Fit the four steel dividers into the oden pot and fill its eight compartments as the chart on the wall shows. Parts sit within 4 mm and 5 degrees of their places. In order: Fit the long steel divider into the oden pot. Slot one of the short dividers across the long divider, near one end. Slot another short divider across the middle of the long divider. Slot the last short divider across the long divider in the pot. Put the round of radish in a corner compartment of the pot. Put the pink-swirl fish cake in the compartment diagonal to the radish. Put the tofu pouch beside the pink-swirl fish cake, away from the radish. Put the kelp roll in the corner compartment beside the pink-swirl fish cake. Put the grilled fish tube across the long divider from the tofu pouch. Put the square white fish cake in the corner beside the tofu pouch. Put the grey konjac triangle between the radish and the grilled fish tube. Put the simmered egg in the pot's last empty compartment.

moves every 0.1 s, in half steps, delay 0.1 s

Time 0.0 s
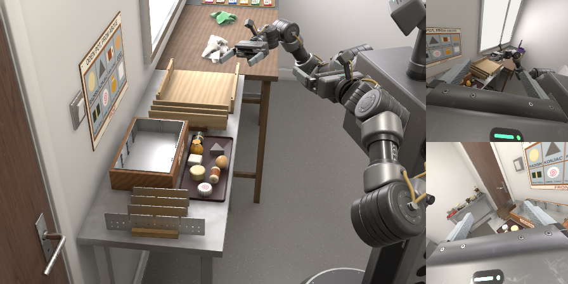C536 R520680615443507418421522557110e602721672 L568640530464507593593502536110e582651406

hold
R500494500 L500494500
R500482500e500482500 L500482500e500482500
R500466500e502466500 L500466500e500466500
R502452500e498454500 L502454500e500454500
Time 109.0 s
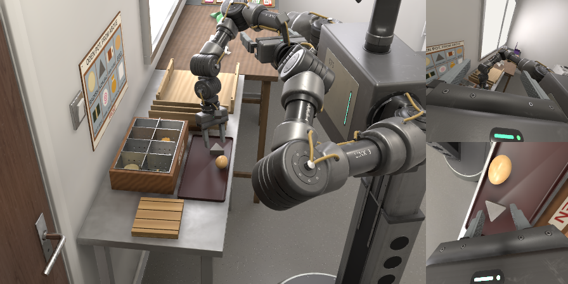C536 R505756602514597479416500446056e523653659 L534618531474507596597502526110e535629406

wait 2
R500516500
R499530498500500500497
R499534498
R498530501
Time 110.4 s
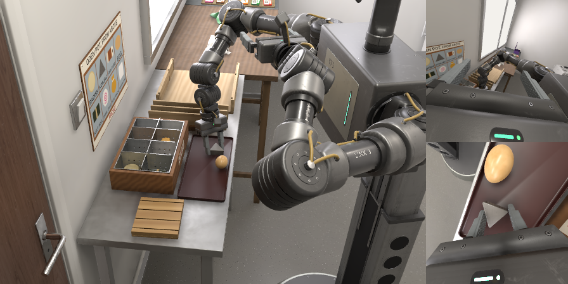C536 R505764602514597479416500447047e522658657 L534618531474507596597502526110e535629406

hold
R500500500500500500497
hold
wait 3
R500484500
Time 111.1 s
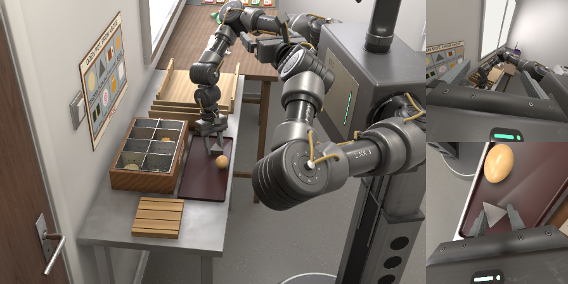C536 R505764602514597479415500447043e522658657 L534618531474507596597502526110e535629406

R498464499
R484440494500504500500
R465424488500512500500e493452498
R444420479500518500500e482454489
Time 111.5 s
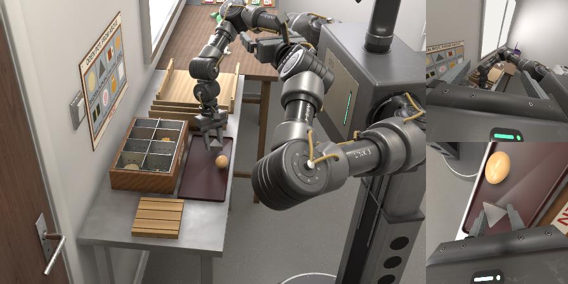C536 R502755602513597479414500449043e522651658 L534618532474507596597502526110e535629406

R425430473502524499500e475466474
R414438472502526499500e468470470
R410444471500526500500e467472460
R407460468500528500500e461482455
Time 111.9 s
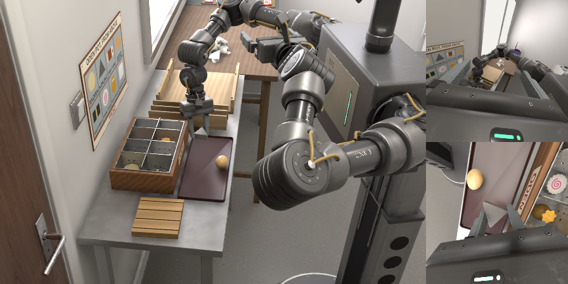C536 R486740596509597477407501464043e516644651 L534618531474507596597502526110e535629406

R400474466500530500500e456492444
R397490464500528500500e453498433
R395502465500526500500
R393506463501526502500
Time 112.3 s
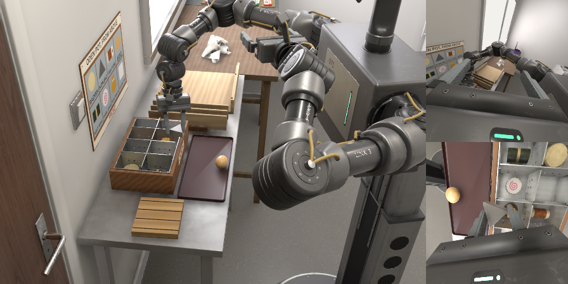C536 R465736589505597476401501485043e506643637 L534618532474507596597502526110e535629406

R395508465501526502500
R405506468501524502500
R419506474501522502500
R440504481501516502500
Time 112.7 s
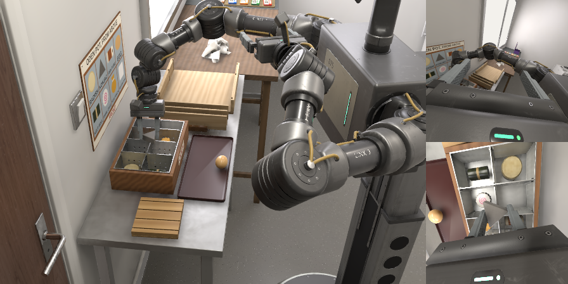C536 R444737582501597475400501503043e498647618 L534618531474507596597502526110e535629406

R464504490501510502500
R480502496
hold
R498500501
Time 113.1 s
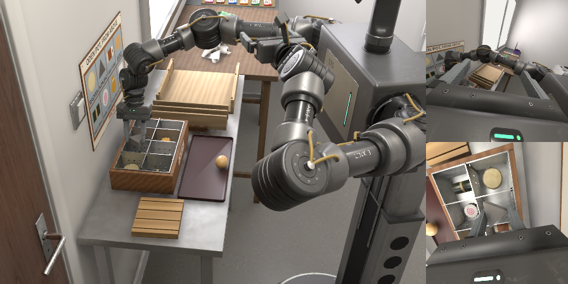C536 R436737579498597475400501510043e496649611 L534618531474507596597502526110e535629406

hold
hold
hold
hold
hold
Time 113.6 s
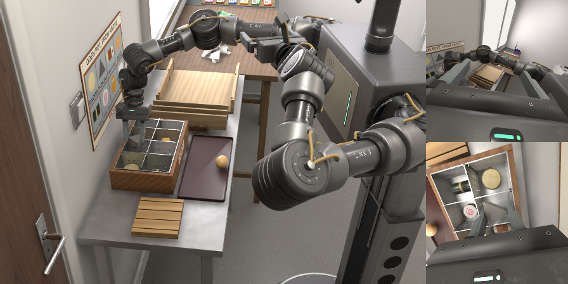C536 R436737579498597475400500510043e496649611 L534618531474507596597502526110e535629406

R501512502
R500528500
R500554500
R500570500
R500570500
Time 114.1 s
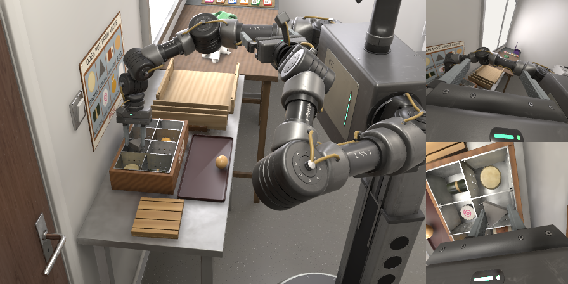C536 R436746579498597475400501510043e496656607 L534618531474507596597502526110e535629406

R500560500
R500540500
R500526500
R500512500
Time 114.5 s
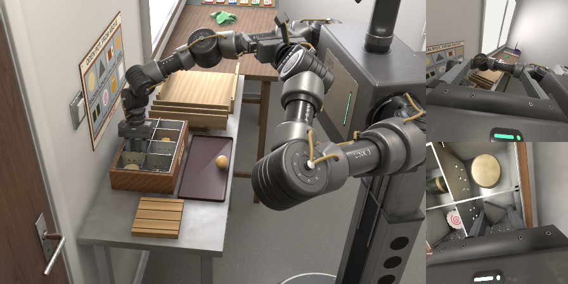C536 R436757580498597475400501510043e496663603 L534618531474507596597502526110e535629406

R500506500
hold
hold
hold
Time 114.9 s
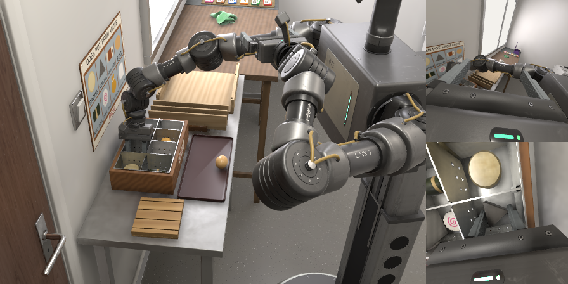C536 R436758579498597475400500510043e496664603 L534618531474507596597502526110e535629406

R501502502502502499507
hold
R500502500500500500500
hold
hold
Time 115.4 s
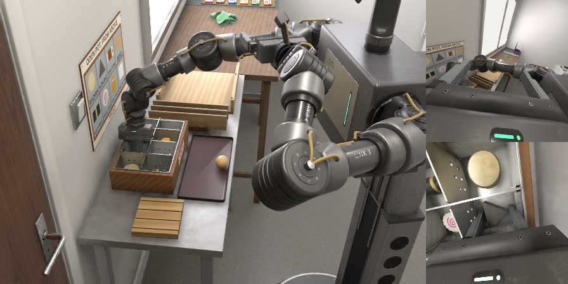C536 R436758579498597475401500510050e496664603 L534618531474507596597502526110e535629406

hold
R500490500
R500478500
R500456500
R500438500
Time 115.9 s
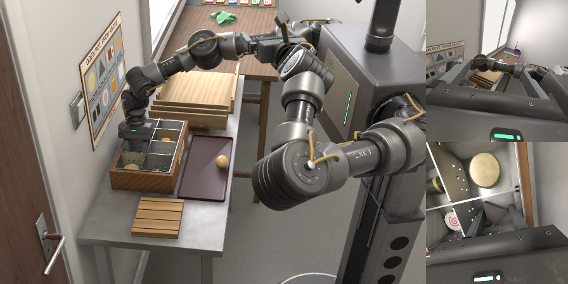C536 R436755579498597476401501510050e496660605 L534618531474507596597502526110e535629406

R502422499
R506422500500502500500
R523440501499516498500
R540460500499530498503
